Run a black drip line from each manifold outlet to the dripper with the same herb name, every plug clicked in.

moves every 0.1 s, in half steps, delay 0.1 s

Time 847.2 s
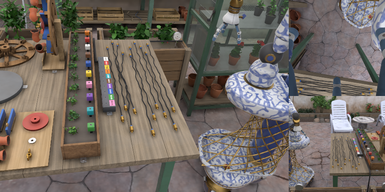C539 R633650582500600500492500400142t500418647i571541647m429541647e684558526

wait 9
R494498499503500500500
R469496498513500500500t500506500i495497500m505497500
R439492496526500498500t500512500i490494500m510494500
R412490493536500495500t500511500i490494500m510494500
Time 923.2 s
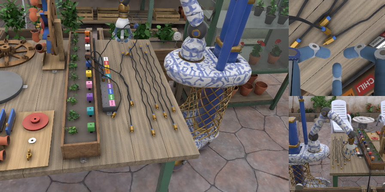C539 R485680599501597477415489448027t500479633i519511633m481511633e547571596

R505552494497494500500
R502532483
hold
hold
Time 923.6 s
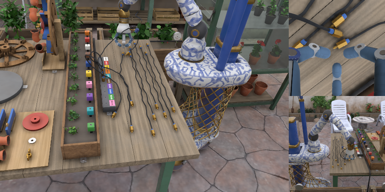C539 R486690602503597474418488444027t500479633i519511633m481511633e542576601

hold
R499500498
hold
hold
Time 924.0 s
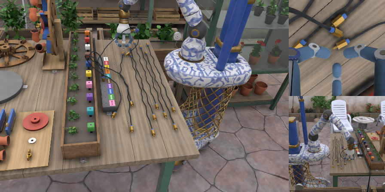C539 R486690602503597475418488444027t500479633i519511633m481511633e542575601

hold
R501508484498506501500
R499518468497512502500
R498522464498514501500
R500524470498512501500
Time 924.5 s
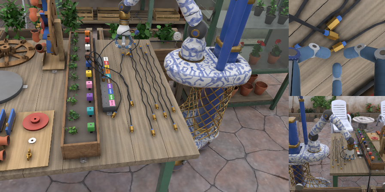C539 R486692598501596473416486448027t500479633i519511633m481511633e542576600

R500524483498508501500
R501522494
R500514500
hold
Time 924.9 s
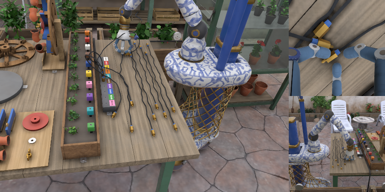C539 R485697594499596473413486454027t500479632i519511633m481511633e540577600

hold
hold
Rt500504500i496498500m504497500
hold
Rt500504500i496497500m505497500
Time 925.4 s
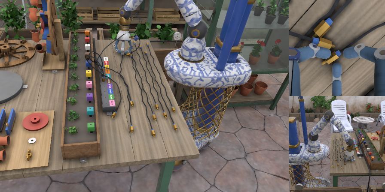C539 R485698594499596472413486454025t500480633i518510633m482511633e539577600

Rt500504500i496497500m505498500
Ri496497500m505498500
Rt500499500i496498500m500500499
Ri495498500
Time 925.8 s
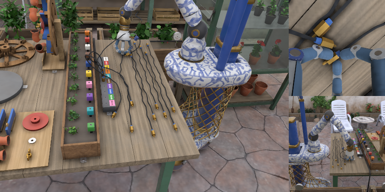C539 R485698594499596472413486454015t500484633i513507633m487509634e539577600

Ri495498500m499499499
Rt500499500i496497500
Ri496497500
Rt500502499i499499499m501499499
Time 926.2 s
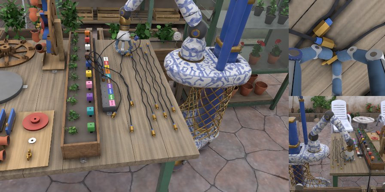C539 R485698594499596472413486454012t500483633i507504633m486508632e539577600

Rt500505498i496498497m505497497
Rt500508496i493496494m509495494
Rt500506497i494497495m508495495
Ri494496495
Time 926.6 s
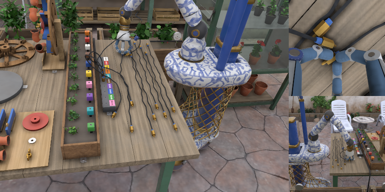C539 R486698594499596472413486454008t500485632i505503631m488508631e539577600

R500502500t500505498i494497495
Rt500503499i497499499m503497499
Rt500501500i499501500m501498500
hold
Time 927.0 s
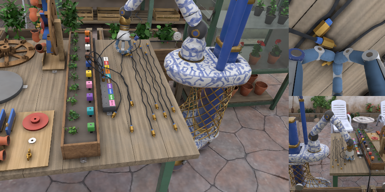C539 R486698594499596473413486454002t500487631i503500629m491507629e539577600

Rt500502500i498500500
hold
R500498507
R500490523
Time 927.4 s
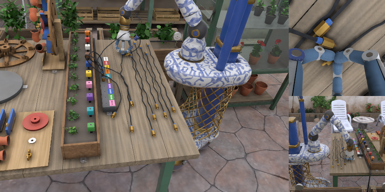C539 R486698594499596473413486454002t500487631i503501630m492506629e539577600

R496486538500496500500t500502499m502498500
R489484546500492500500t500503499i497499498m503497499
R480488540499486498500t500504501i501501502m501498502
R482496523m502498502
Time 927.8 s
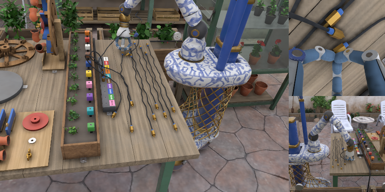C539 R484695601500596473414486451001t500488631i503501631m491506631e540578602

R493500508502496499500t500505500m503498501
Rt500506499m505498499
Rt500502499i499499499m502499499
Rt500503497i496497497m504498497
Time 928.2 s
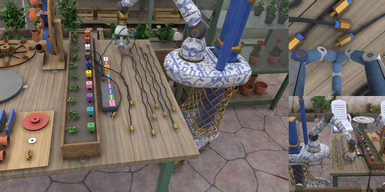C539 R482694604502596473416487447000t500492634i505503633m492505634e538579604

Rt500503497m505497497
hold
R501496494509490498500t500501498i499499498m502499497
R502492489519476496500t500495499i506503499m496503498
R503488480530464493500t500488500i513507500m491506499
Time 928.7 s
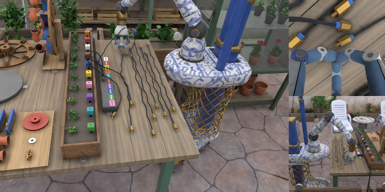C539 R482694604504597478420490442000t500491633i505503632m492504633e538579602

R503488478536456491500t500489501i513507501m491506501
R504488475540452490500t500493500m493504501
R504492475541452492500
R504496475541452492500
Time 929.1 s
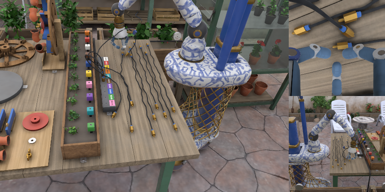C539 R484692600513599507443513419025t500479633i517510633m483510633e537577590

R505500474540450490500
R506506475542450489500
R506510475541452492500
R508510477537458492500
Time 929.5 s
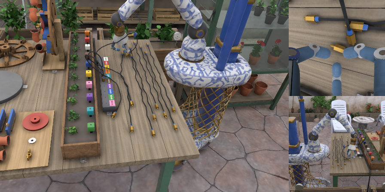C539 R485692596510591541477542412026t500479633i518511633m482510633e536577575

R507508482532464493500
R504506489521476494500
hold
hold
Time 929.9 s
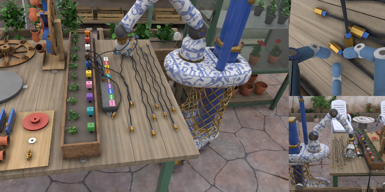C539 R486693593502581559499559419026t500479633i518511633m482510633e536580563

hold
R500502520486496501500
R499504538471494502500
R498512541471494502500
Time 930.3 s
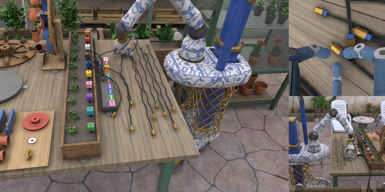C539 R486694596501585553500553415026t500479633i518511633m482510633e537579565

R493518528478492501500
R477514512488486501500
R460506503496482501500
R452504496500480500500
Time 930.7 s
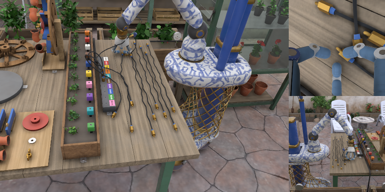C539 R482696600497591541507541409026t500479633i519509632m482510633e537577575

R451502494501478502500i499502500
R451502494501478502500
R455502494501480502500i499503500
R480498483514488505500i500501500
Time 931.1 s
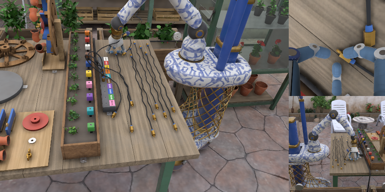C539 R471697599491591540522541411026t500479633i518511632m482510633e533580576

R507494472523496508500
R518492467526498508500i500499500
R516492475525500506500
R509496486515500504500
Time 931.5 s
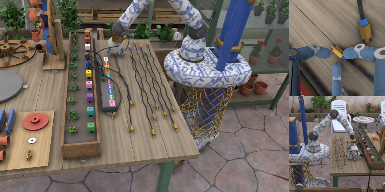C539 R472695594485584553523555420026t500479633i518511632m482510633e534581567

hold
hold
R501506504500496500500
R499512508502492499500
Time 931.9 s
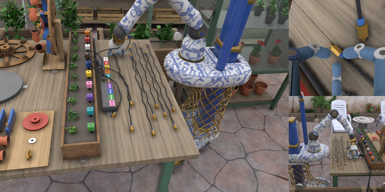C539 R472695593483581556523559422026t500479633i518510632m482510633e534582563

R497516510
R498518507500496500500
hold
hold
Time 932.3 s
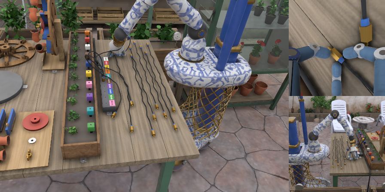C539 R472698595481581556526559424026t500479633i518510632m482509632e533583562

hold
Rm500501500
Rt500505500i496498500m504499500
hold
Rt500505500i496498500m504498500
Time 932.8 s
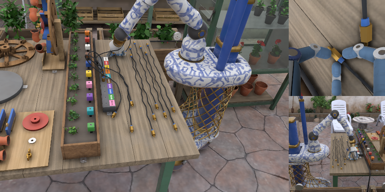C539 R472699595481581555526559423022t500482633i516509632m483509632e533583562

Rt500504500i496498500m504498500
Rt500504500i496498500m504498500
Rt500499500i500501500m500501500
Rt500502498i496498497m504498497
Rm505498497
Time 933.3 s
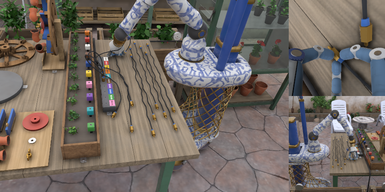C539 R472698595481581556526559423014t500486633i513507633m486507633e533583562

Rt500503499i495498498
R500502500i495498498
Rt500502499i494498497m506498497
Rt500501499i495499497m505498497
hold
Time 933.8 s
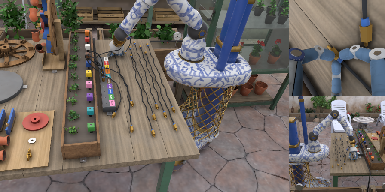C539 R472699595481581556526559424012t500487631i513506632m487507632e533583562

Rt500501500
R498498501t500502500i494498497m506498497
R500492500m507498496
R500482500i493497496
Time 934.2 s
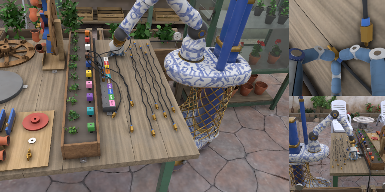C539 R472698595481581556526559424011t500488631i512506632m487506632e533583562

R501476502t500502499i493497495m508497495
R500470503493500498500i492497495
R500460503477502492500t500503499i491497494m509497494
R498454504467502490500i490497493m510497493
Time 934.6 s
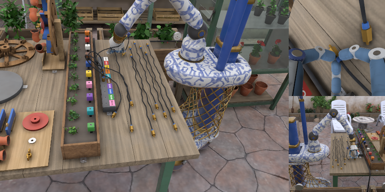C539 R472693595482584552527555421010t500488631i512506632m487506632e536580565

R498452507463500488500t500503499m511496493
R498462501470498490500t500503498i489496492m511496492
R498480501
hold
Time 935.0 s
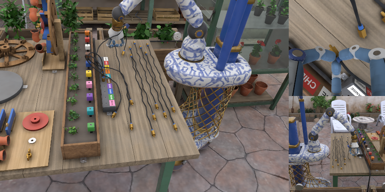C539 R472684595489594532530534411010t500489630i512506632m487506632e541574579

Rm512496492
Rt500502500
R502496486494512502500
R502490459486532508500i488497492m512496491
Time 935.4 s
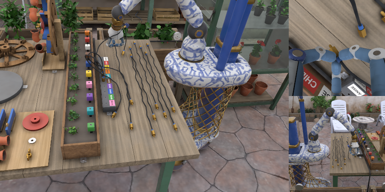C539 R472684595490594531529533410010t500489630i512506632m487506632e541573580

R500482437480548513500
R500478423475558514500
R500478417472562513500i489496492m511497492
R500478417472564513500t500506496i490494493m509495495
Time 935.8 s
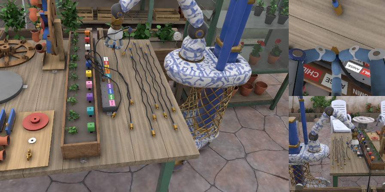C539 R472680580490598520491519402008t500489631i511506632m489505630e543572578

R502476419474564515500
R502478419474562515500
R499482418472562513500
R491488422472564513500t500506496i490495493m510496494
